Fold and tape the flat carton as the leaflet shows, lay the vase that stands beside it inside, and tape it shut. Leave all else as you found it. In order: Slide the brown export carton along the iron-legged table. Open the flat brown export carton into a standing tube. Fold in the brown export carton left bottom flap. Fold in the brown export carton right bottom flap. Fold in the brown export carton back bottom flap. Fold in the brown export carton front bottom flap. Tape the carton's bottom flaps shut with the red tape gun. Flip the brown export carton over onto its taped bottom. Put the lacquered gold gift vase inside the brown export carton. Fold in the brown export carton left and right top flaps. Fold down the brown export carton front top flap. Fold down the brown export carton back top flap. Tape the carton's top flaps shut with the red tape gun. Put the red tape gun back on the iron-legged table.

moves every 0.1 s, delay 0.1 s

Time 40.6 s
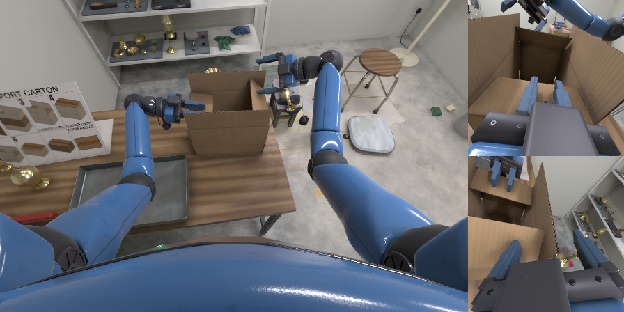C562 R520634402414545526495443582093e561626310 L475648376599515502502500400030e434636298 E500562

R490518500500501500490
R494512498502501501500
R497507495504500501488
R498504494506500501500
R498503495507500501491
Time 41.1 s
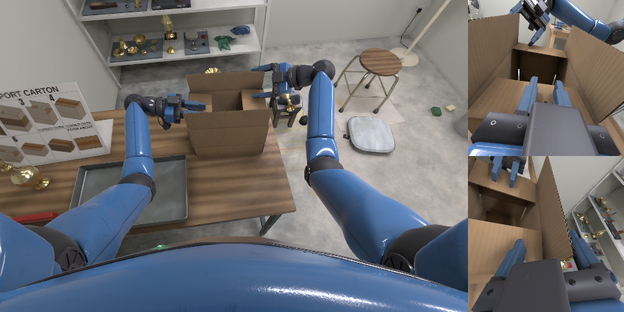C562 R517639400414544528495440580075e560629307 L475648376599515501502500400030e434635298 E500562

R498503494508500501500
R499504494508500500490
R499504494508500500490
R499505494508500501492
R499505494507500501500
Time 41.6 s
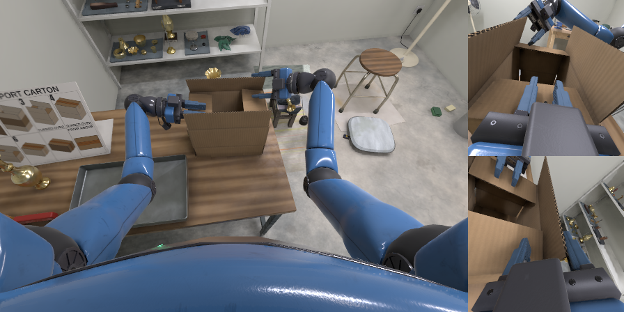C562 R517639397414538534496429570060e559634301 L475648376599515501501500400030e434636298 E500562

R500505494507500501490
R500506495507500500490
R500507495506500500483
R501508495506500501500 L499502501500500500500
R501509495506500501494
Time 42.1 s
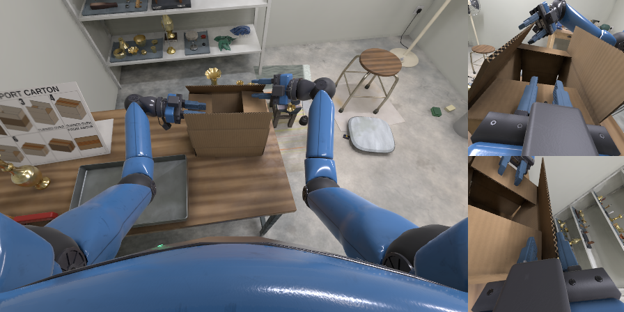C562 R517639395414533538496420560037e559638295 L475648376599515501501500400030e435636298 E500562

R501509495505500500500
R501507496505500500500
R501505497
hold
R501503500
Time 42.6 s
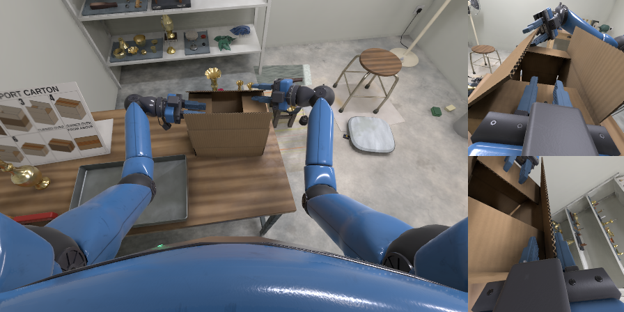C562 R517641392414530541496416553032e559640291 L475648376599515501501500400030e435636298 E500562

hold
L499501500
L499492495500499501500
L498482490499497503500
L496477492499495507500
L494476498499493511500
L492476504498492513500
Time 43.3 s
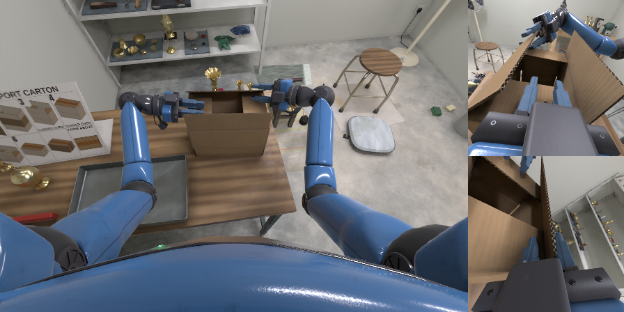C562 R517641392414530541496416554032e559640291 L474642373598521506506499400030e435639292 E500562

L491477507498491514500
L491477509498491514500
L491478511498492512500
L494482519498494509500
L497486527498496507532
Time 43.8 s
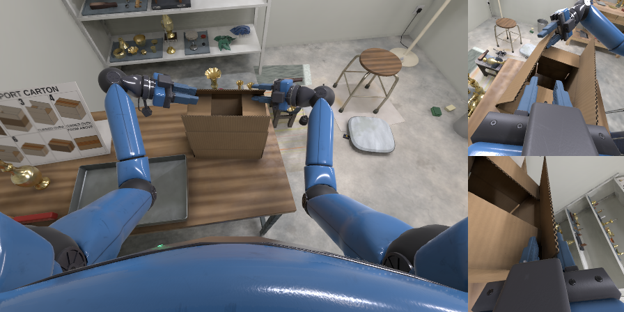C562 R517641392414529541497416554031e559640291 L469629377587545520523499403030e435637295 E500562

L501493530495498505500
L504499531492499505500
L507503529488499506500
L509505526486499507500
L509508523486498508500
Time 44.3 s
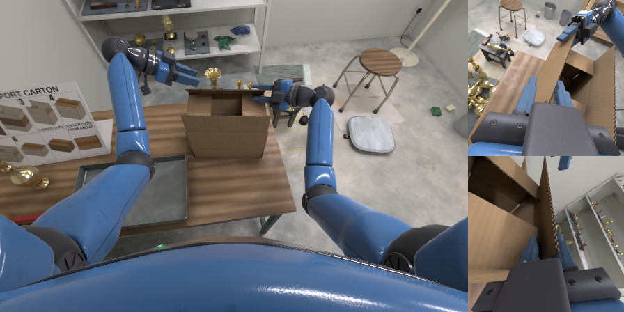C562 R517641392414529541497416554031e559640291 L470626393581557516527489404041e435625311 E500562

L509509520487498507500
L509511513491499505500
L509513507496499503500
L508515502
L508516499500500500500
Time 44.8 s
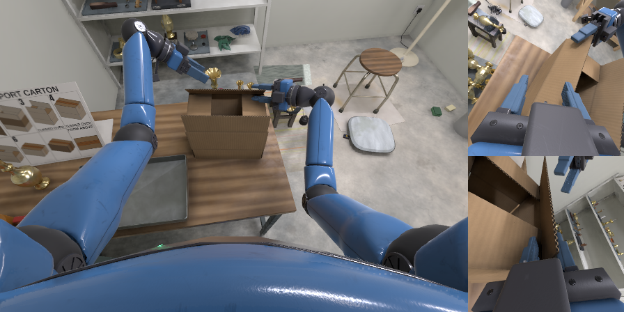C562 R517641392414529541497416554031e559640291 L475631401574567505531474409062e439613321 E500562

L508517499
R500502499500500500512 L508516499
R501500499 L505510499
R503497499
R515491493
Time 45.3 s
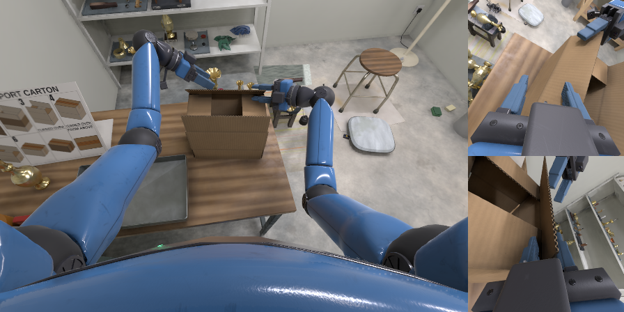C562 R517641392413529541497416554031e559640291 L479639401574567505531473409062e441615320 E500562

R529489486
R534484485500501499500
R532482486499502498460 L501500499
R527478488497505497460 L500504496
R522473490494508495460 L500508493
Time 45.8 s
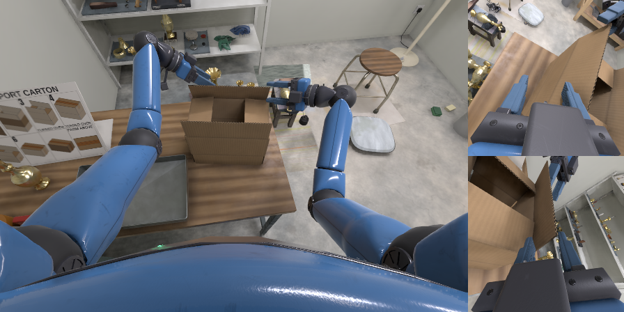C562 R531634386415531542496416554043e563641287 L479639401574567505531473409062e441616319 E500562

R515467490490513493500 L499511493
R506464489488517494460 L499512493
R492465486486521498500 L500512495
R477469483484524502500 L500512496
R462476481484524507500 L500511497
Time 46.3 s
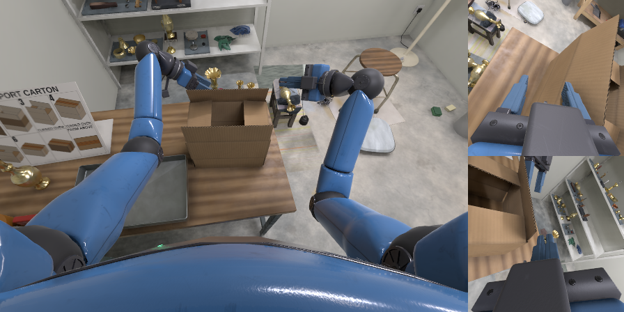C562 R536617380432547556507428569000e563641288 L479645398574567505531474409062e441620316 E500562

R451483482485523510500 L500509498
R445491483485522512500 L500506499
R443498483486522513500
R443504480486521513500
R446508478486519513500
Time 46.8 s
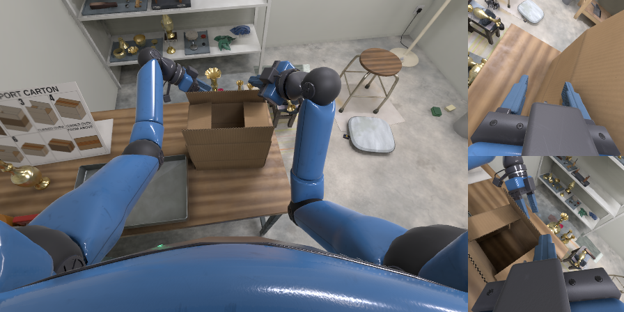C562 R510610370450555567550455574000e547643285 L479649397574567505531473409062e441621315 E500562

R450513475487516512500 L500499499
R454518472487513511500
R460520472488510509500
R466520473489507508500
R473520478491505506500
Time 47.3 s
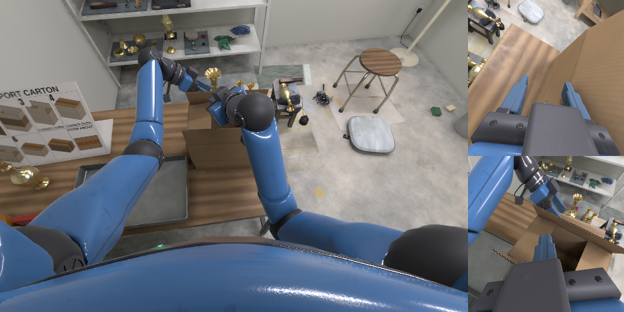C562 R483618356458562566577486562000e535644276 L479649397574567505531474409062e441621315 E500562

R480520484493504504500
R487522492496502503500
R492523498498501502500
R497515500499500501500
hold
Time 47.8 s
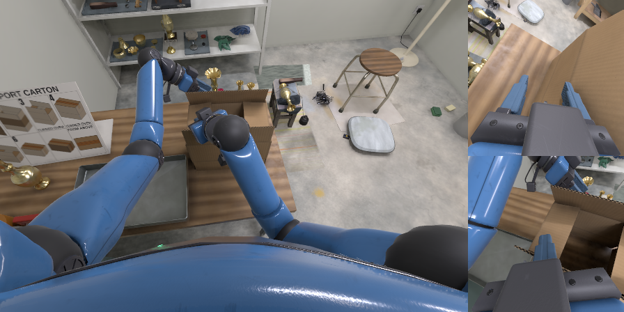C562 R473629349457566562582499558000e535646269 L479649397574567505531474409062e441621315 E500562

R500505501499500500500
hold
hold
hold
hold
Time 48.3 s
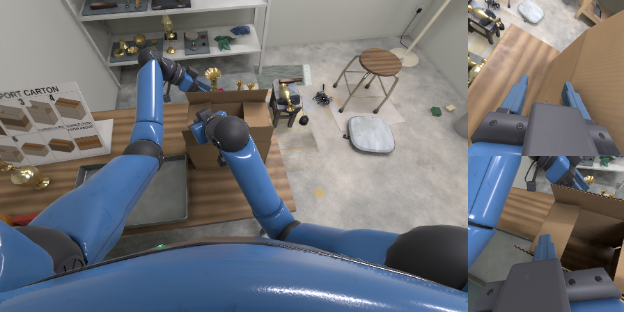C562 R473630349456566562582500558000e535647269 L479649397574567505531474409062e441621315 E500562

hold
L499501501
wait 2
L500500501
hold
R503496497 L495499503
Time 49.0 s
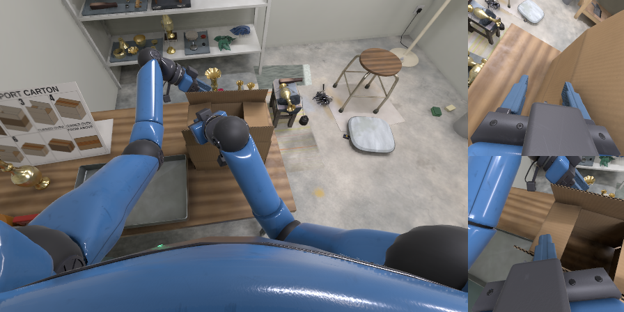C562 R473630349456566562582500558000e535647269 L479649397574567505531474409062e441621315 E500562

R508482490500499499500 L485497507
R512469491503498498540 L476495510501499500468
R514467496505496497540 L471494510503499500500
R515468505508493496540 L468496508506498500500
R517470515511489494540 L463497507509497500500
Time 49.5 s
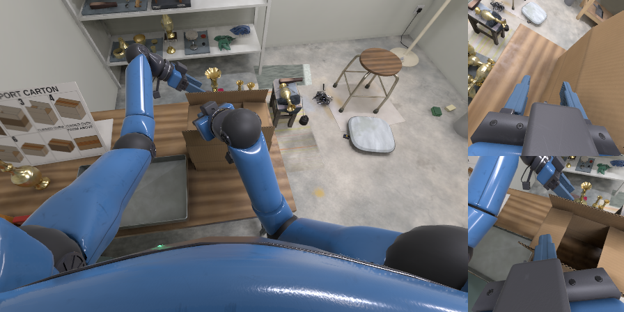C562 R478617346456564563579495561000e533645272 L468647401574567508532476408048e437618318 E500562

R520473523513484492540 L459498503510496498500
R521476527514479492540 L459497498511496495500
R522479527513474494540 L464496490511498492500
R522483524510471497540 L473493480509499488500
R525483521508470501540 L483490472506501485500
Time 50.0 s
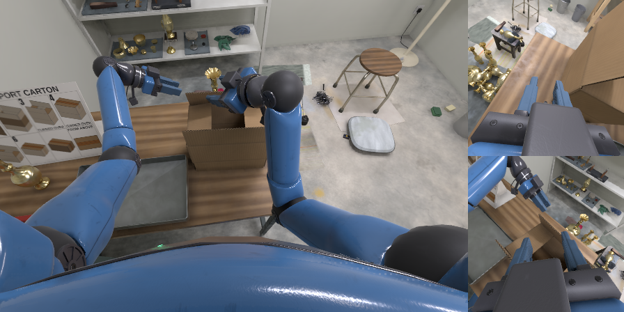C562 R489604359439556557548469582061e538641286 L448646399579556525536491407030e427623311 E500562

R528481520509469503500 L493487467504503483500
R533485522512472503500 L502488465502505484500
R537493525516478502500 L509491464501507486500
R538507526517484500500 L515493463502508489500
R537524524516490498500 L521496463504508491500
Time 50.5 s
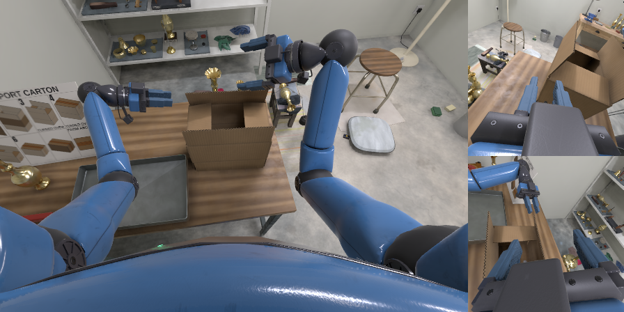C562 R507598372416544531506450586094e554633302 L446640381593531521526488404030e424633297 E500562

R533535519513495498500 L524499464505509493500
R527541512509497498500 L525500466505508495500
R523542507506499498500 L523500470505507496500
R519539503504500499500 L519500474504507496500
R516536501503500500500 L517500476504506496500
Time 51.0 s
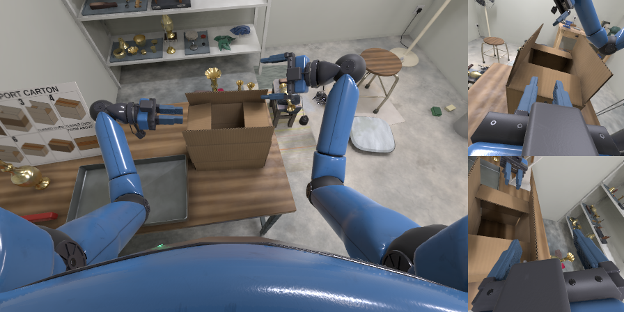C562 R523618380414541532497434575094e561637296 L459639363598519510511495401030e430642285 E500562

R514534500502500500500 L516500477504505497500
R511526499502500499500 L512499482503504498500
R505511499
R501502500
hold
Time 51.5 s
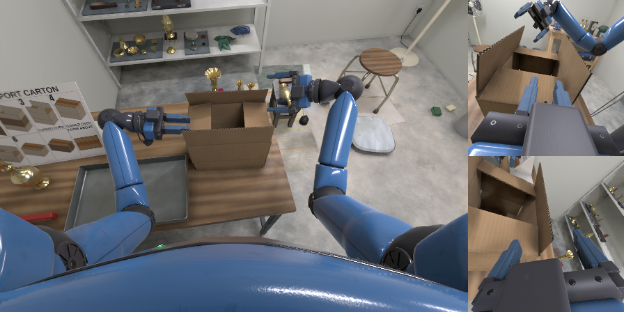C562 R528631380414540533496432573094e563640290 L464639355599515505505500400030e434645278 E500562

hold
hold
R490503503 L511502499
R481507506499500501490 L521505499
R479508506499499501500 L522508499
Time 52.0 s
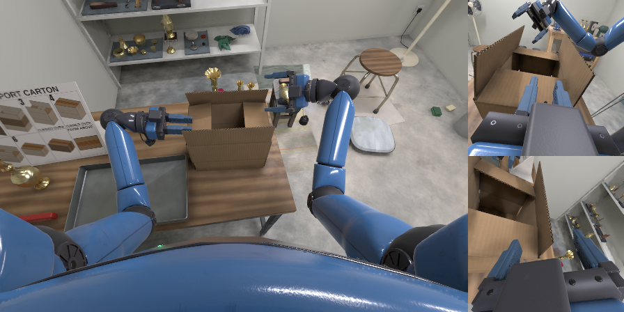C562 R525632381414540533496432573094e562640290 L468640355599515504504500400030e435645278 E500562

R481509504 L518509499500499500500
R486510501 L511511500
R492512498 L506513500
R495512496501500500500 L502515499
R496512495502500500477 L501515499
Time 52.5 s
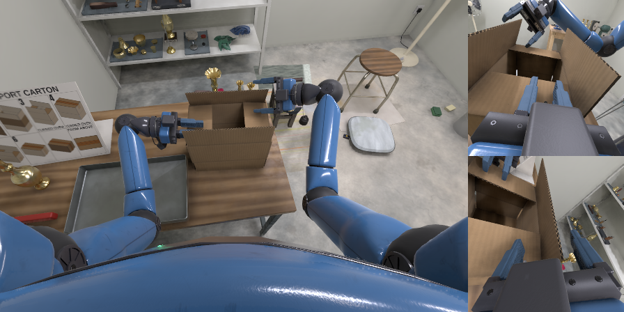C562 R518638383414540532496432573083e559641289 L475646354599515505505500400030e438646275 E500562

R497510494504500500500 L500510500
R498505495506500500484
R499504495506500501500
R499502496507500501491
R499503495507500500500
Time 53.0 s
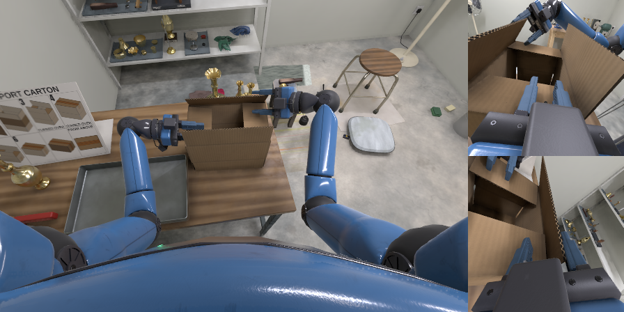C562 R517640380414536536497425566047e558643284 L475648355599515505505501400030e438647275 E500562

R500503495506500500490
R500504496506500501500
R500505496506500501495
R500504497505500501500
R501504497503499501478
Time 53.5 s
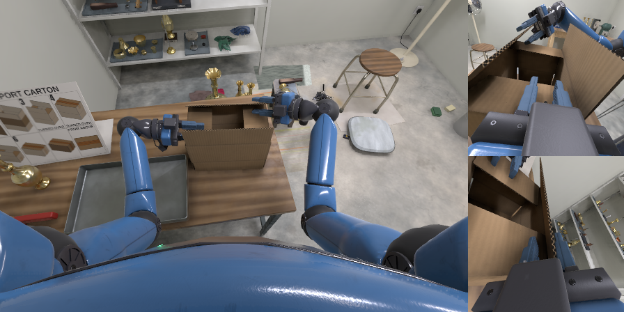C562 R517642377414531540497418557032e558646279 L475648355599516505505501400030e438647275 E500562

R502503499501497502500
R503503501499495503500
R504501502498494504500
R505500503498494504500
R504500502498496503500
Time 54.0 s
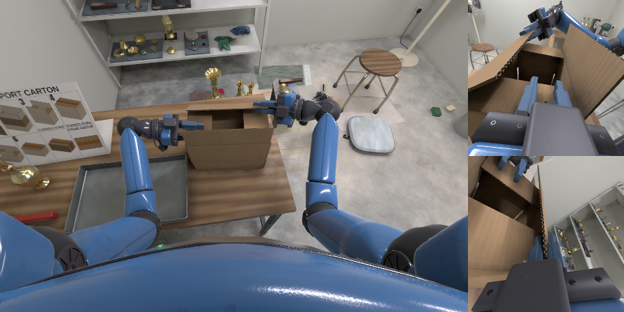C562 R518642377409526533497418557010e559645280 L475648355599516505505500400030e438647275 E500562

R502501501
hold
R501502500500500500490
hold
hold
hold
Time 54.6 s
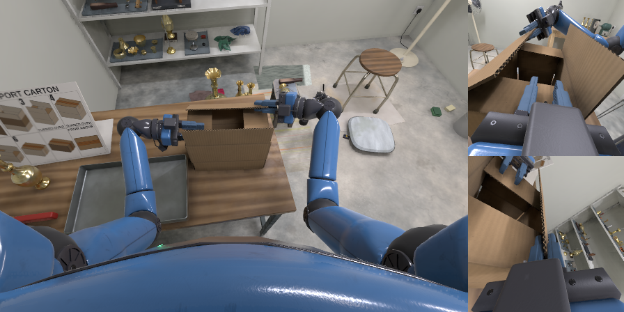C562 R519642377408525531497418558010e559644283 L475648355599516505505500400030e438647275 E500562

hold
hold
R501501501502500500500
R501503500509500500500
R501505499516500501500
R501506499519500501500
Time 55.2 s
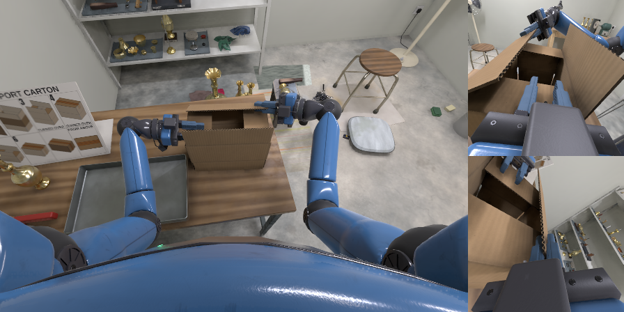C562 R519642377408523532497416554007e559645281 L475648355599516505505500400030e438647275 E500562

R501506499518500501500
R501504500511500500500
R501501501504500500500
hold
hold
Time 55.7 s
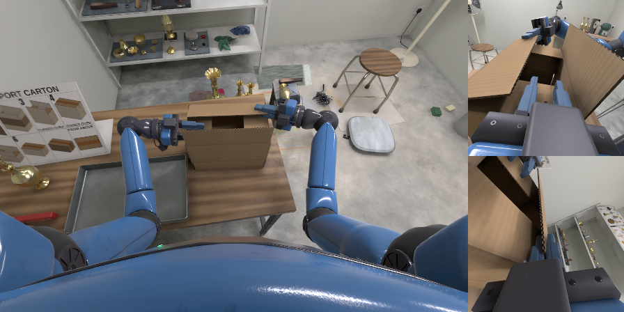C562 R519645376408515536498406534007e559646277 L475648355599516505505500400030e438647275 E500562

L498487498
L498471497499499499532
R500500500 L498466500498499502500
L499470504496498506500
L501480512492496511500
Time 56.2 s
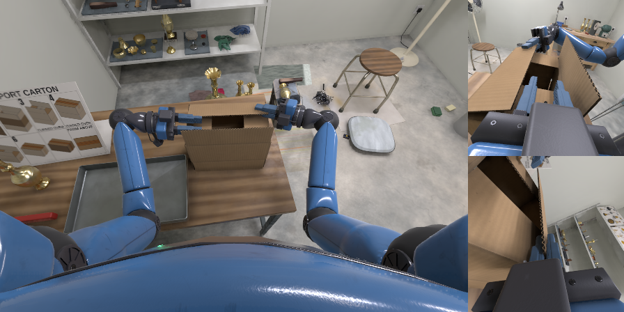C562 R519644375408515536498406534007e559646276 L474637354598519506506498400040e438646275 E500562

L502490520489494516500
L502495524487493519500
L502497526486492521500
L502499526486492521500
L502500525487493518500
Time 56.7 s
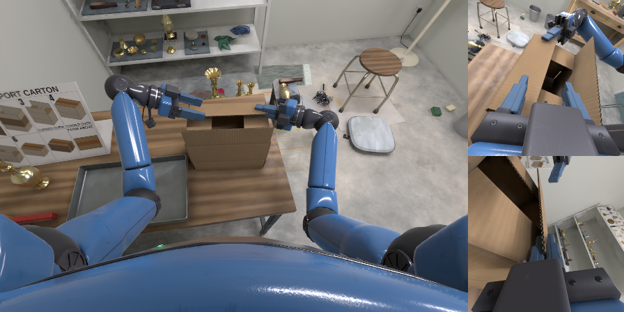C562 R519645375408515536498406534007e559646276 L475633366585552509523480405062e438641289 E500562

L504504524491495514500
L505509524495497509500
L507513523
L507515521499500501500
L505516515
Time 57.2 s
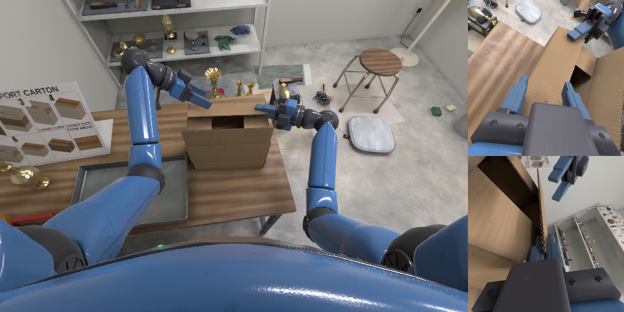C562 R519645375408515536498406534007e559646276 L478637379574567507533473409062e441632303 E500562

L503514509
L502513502501499500500
R500500500501500500515 L501511497
R500499500501500500503 L500506496
R500498500501500500508
